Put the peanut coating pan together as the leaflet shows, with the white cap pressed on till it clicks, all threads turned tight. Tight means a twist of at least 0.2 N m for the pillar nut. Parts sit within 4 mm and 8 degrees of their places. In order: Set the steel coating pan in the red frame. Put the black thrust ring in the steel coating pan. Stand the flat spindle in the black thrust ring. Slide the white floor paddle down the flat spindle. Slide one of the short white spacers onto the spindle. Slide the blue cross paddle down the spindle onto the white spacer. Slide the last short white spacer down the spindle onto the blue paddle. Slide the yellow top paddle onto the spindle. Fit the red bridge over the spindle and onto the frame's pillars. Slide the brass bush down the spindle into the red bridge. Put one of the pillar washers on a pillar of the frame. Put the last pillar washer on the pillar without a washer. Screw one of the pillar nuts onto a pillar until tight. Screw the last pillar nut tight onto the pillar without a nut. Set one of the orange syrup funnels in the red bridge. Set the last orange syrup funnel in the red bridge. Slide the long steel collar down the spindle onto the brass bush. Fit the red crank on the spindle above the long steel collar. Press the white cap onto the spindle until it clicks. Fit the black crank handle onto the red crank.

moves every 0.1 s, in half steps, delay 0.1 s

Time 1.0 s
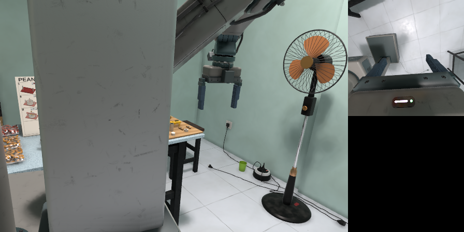C517 R539552441500600501593499536110e530475354

hold
B501500498
B502500493
B504500486
B506500477
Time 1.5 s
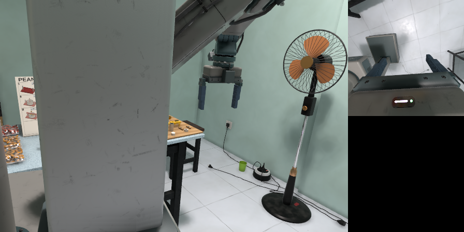C517 R540552440500600501594499534110e530475354

B508500470
R500500500 B510500464
B512500458
B514499452
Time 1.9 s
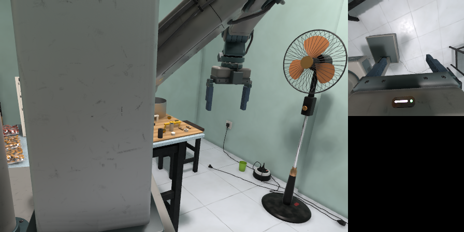C517 R547552436500600501597499525110e528475352

R502500500 B516499445
B518499441
B519499436
B520499431
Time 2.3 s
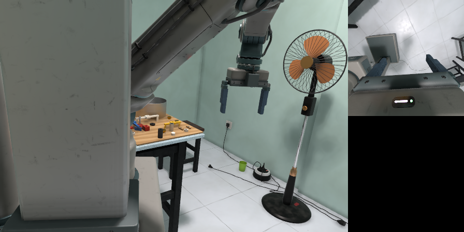C517 R560552427500600501600499505110e525475348

B521498426
B522498423
R500500500 B523498420
B524498419
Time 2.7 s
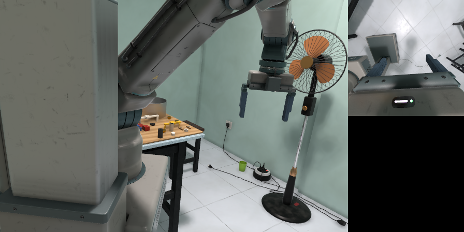C517 R571552415501600501599499485110e520475344

B524498416
B525498415
R500500498 B525498414
B525498414
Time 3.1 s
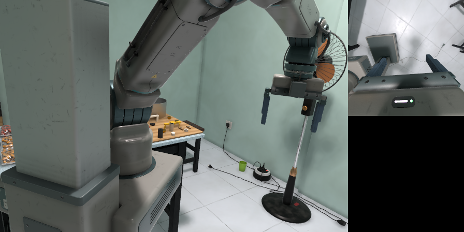C517 R581552395501600500591500458110e514475342

B525498415
B525498416
B524498418
B523498420
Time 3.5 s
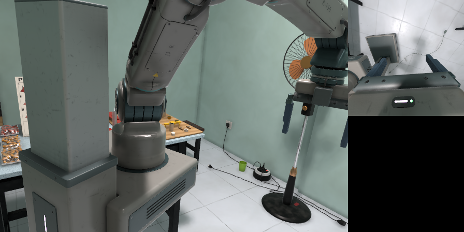C517 R586552375501600500577500436110e507475341

B522498423
B521498427
R500500502 B520498431
B519498435
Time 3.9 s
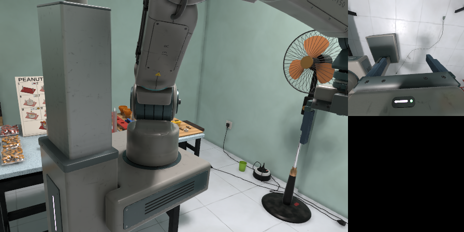C517 R585552360501600500564500423110e501475341

B518498440
B517498446
B515499452
B512499458
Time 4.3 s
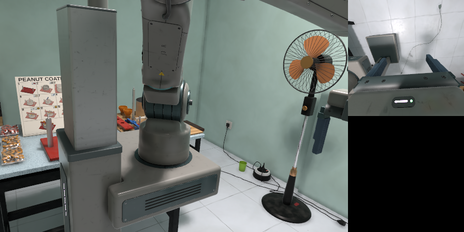C517 R583552347501600500550500413110e496475343

B510499463
B509499469
B507499476
R500500502 B505499483
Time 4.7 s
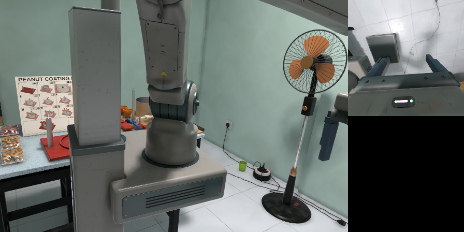C517 R581552340501600500541500409110e494475344

R500500502 B502499490
hold
B501499504
B504499511
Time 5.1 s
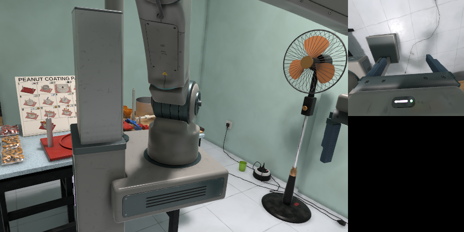C517 R581552339501600500540500408110e494475344

B506499520
R502500502 B508499529
B511499537
B513500543
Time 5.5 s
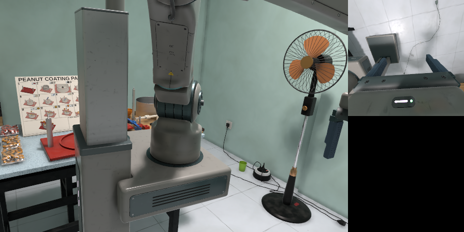C517 R590552349501600500547500412110e501475346

B515500550
R500498502 B516500557
B518500563
B520501570
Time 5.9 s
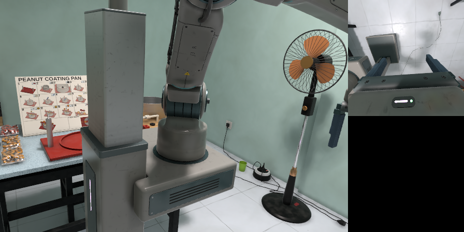C517 R602552365501600500558500419110e516475351

B522501576
B523501581
R500500502 B524502585
B525502589
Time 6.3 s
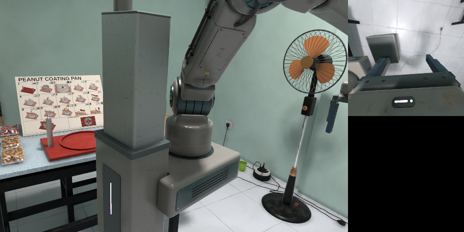C517 R616552393501600500574500433110e535475363

B526502592
B527503593
B527503595
B527503594
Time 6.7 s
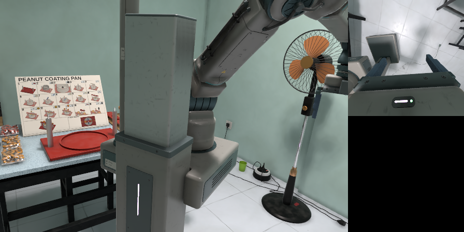C517 R626552436501600500590500456110e555475381

B527503593
B528503592
B528503591
B527503588
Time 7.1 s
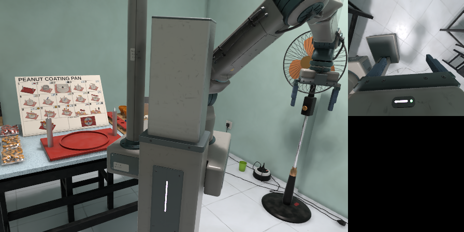C517 R625552471501600501597500478110e569475404

B526503586
B525503582
B524503577
B522503572
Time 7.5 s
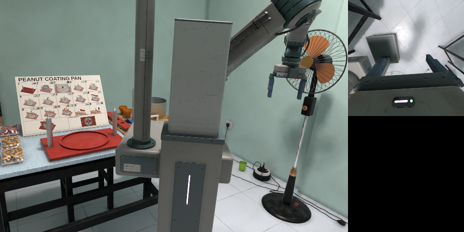C517 R615552507500600501600500502110e577475428

B521503566
R500500498 B520503561
B518503555
B516502549
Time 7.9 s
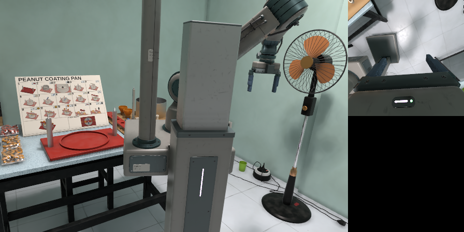C517 R601552532500600501598500521110e579475448

B514502542
B512502536
R502500500 B510502531
B508502525
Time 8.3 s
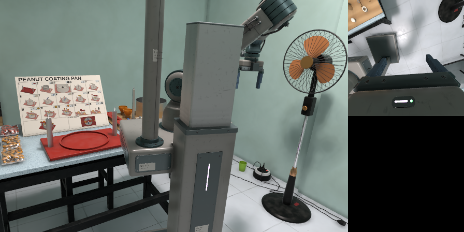C517 R590552548500600501594499533110e578475461

B505502518
R500500498 B503502511
hold
hold
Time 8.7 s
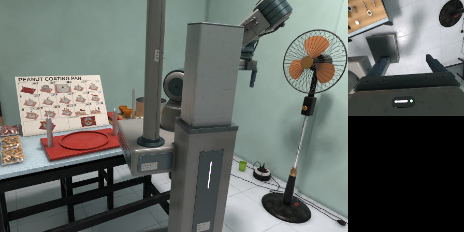C517 R587552551500600501594499535110e577475464

hold
R500502500 B500500500
R500510500e500510500
R500524500e500526500
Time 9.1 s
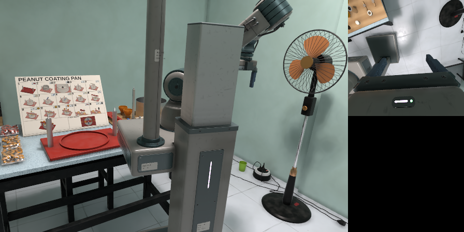C517 R587554551500600501594499535110e578476464

R500540500e500540500
R500550500e502546502
R500552500e502546502
R500548500e500544500
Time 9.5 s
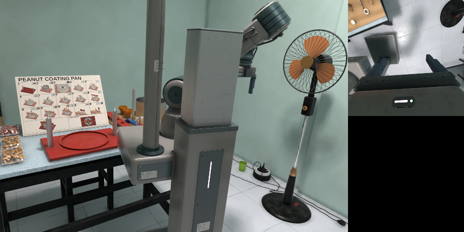C517 R587563551500600501594500535110e578485465

R500546500e500544500
R500542500e500542500
R500540500e500540500
R500534500e498538498
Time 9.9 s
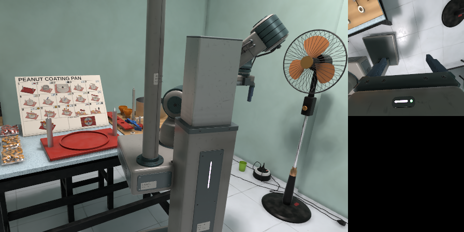C517 R587573551500600501594500535110e578494465

R500522500e495532497
hold
hold
hold
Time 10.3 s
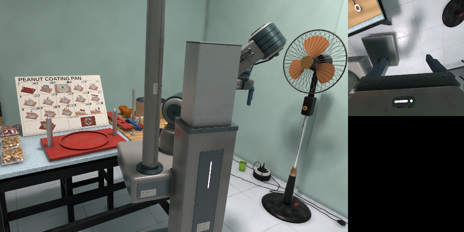C517 R587575551500600501594499535110e577498464

hold
hold
R488502510500492500497
R472504523500480500491
R454506541500468500500
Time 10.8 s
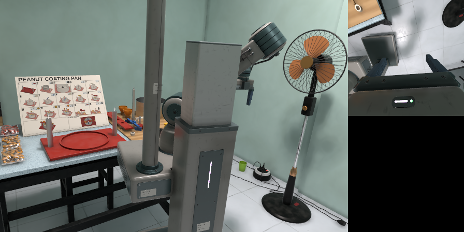C517 R584575553500600501591499541101e578499466

R442508553500456500492
R428512565500446500500
R417512573500440500492
R412512578500438500500e520528592
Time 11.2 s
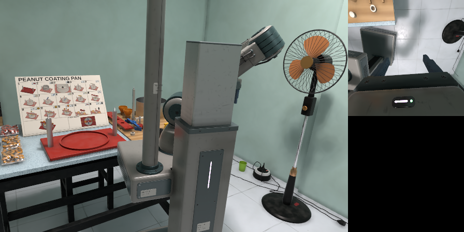C517 R572577564500600501573500568085e582501480

R412514578500436500492
R414514578500436502500
R412512578502436502492
R412512578502436500500
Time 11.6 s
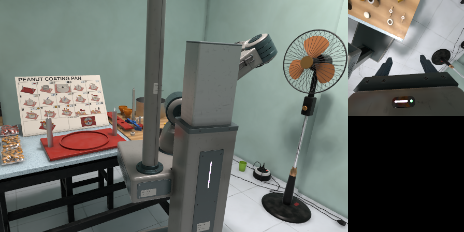C517 R553580581499600500534500594069e583508502

R412512578500436500491
R412514578500436500500
R414514578502436500492
R412512578502436500500e461544602
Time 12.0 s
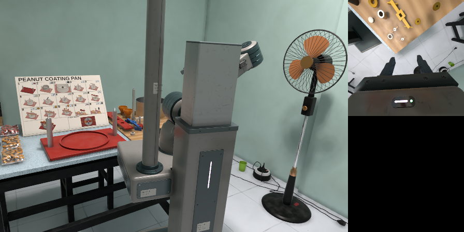C517 R533583597500600500486500599052e577515525

R412512578500436502492
R413514580500436502500
R412512578502436500492
R412512578502436500500
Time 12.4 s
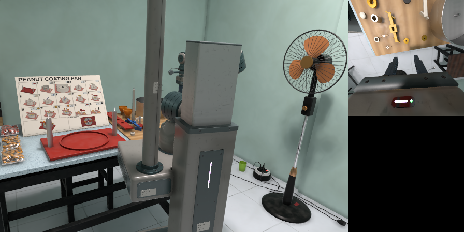C517 R512586616500600500437500578036e564525545

R416514576502438500494
R425522568502446500500
R439528555502456500500
R463532535502474502500
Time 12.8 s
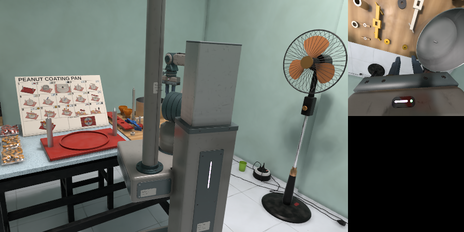C517 R497590629500600499413500550030e548533560

R486532515502490502500
R501520504e500502500
R502506500500500500500
hold
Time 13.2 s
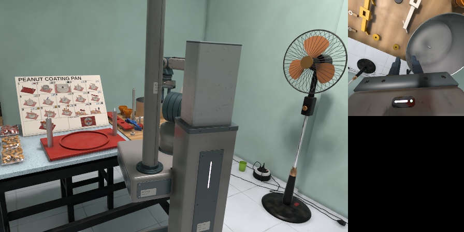C517 R494595632500600500409500542030e546535561

hold
R500514502
R500530502
R500540502e500506502
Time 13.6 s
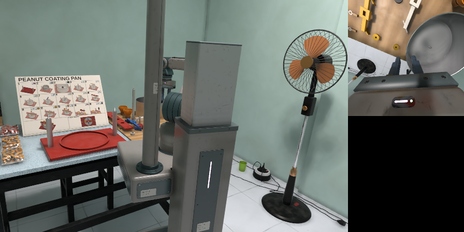C517 R494597632500600500409500542030e546536561

R502542500e498498500
R500538500502498500500e500502500
R500534500e501510504
R500518500500500500500
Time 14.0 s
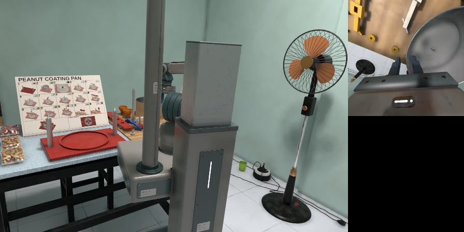C517 R494606633500600501409500541030e546537562

hold
hold
R500500500500500500470
hold
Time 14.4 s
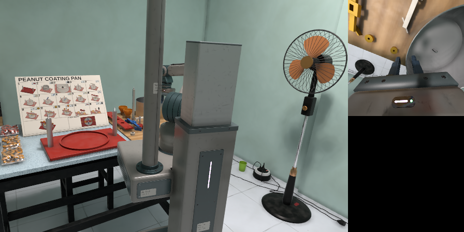C517 R494607633500600500409500542013e546537562

hold
hold
hold
hold
R500482500
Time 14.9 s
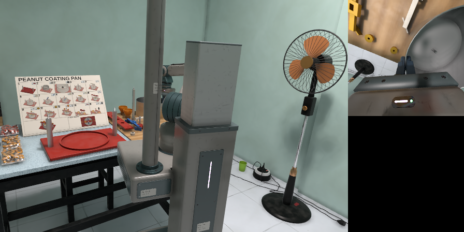C517 R494607633500600500409500541004e546538562

R500462500
R498428500
R498400500
R498386500
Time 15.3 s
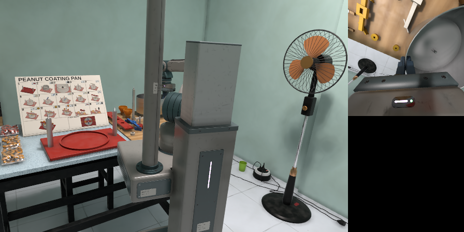C517 R494591632501600499409502541004e544531561

R498384500
R498384500
R500386498
R495386495
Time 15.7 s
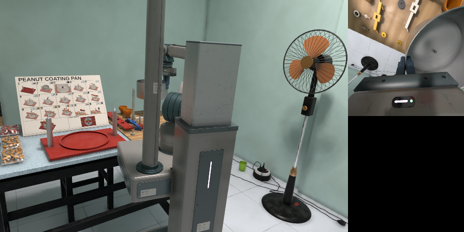C517 R494567632501600499409501542004e539522558

R489390486
R480400465503498504500
R470414444
R460438424502498502500
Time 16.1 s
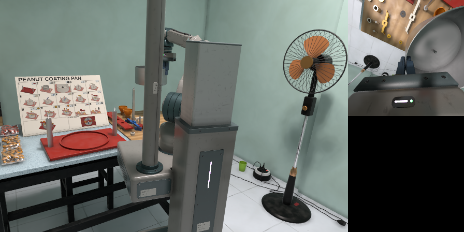C517 R490550625501600500409501541004e536512553

R452464411500496502500
R449484403501496504500
R446496402501496504500
R448500400501496504500
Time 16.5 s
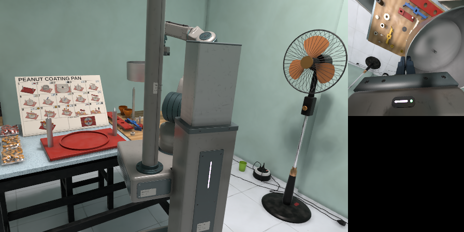C517 R480545605502600500408502538004e540503545

R446500402501496504500
R446500402501496504500
R446500402501496504500
R448500401501496504500
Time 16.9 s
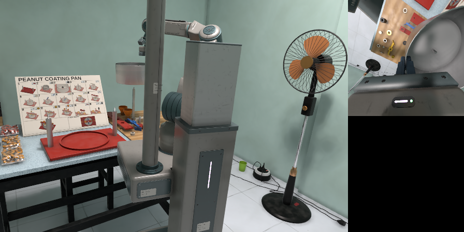C517 R468546584502600500406502535004e541497537

R448498401501496504500
R446500402501496504500
R447500404501496506500
R447498404501496506500
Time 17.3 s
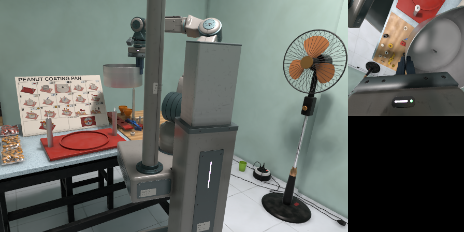C517 R457547563502600500405502532004e539491531

R447498404501496504500e481482483
R444500402501496504500
R446500402501496504500
R448498401501496504500
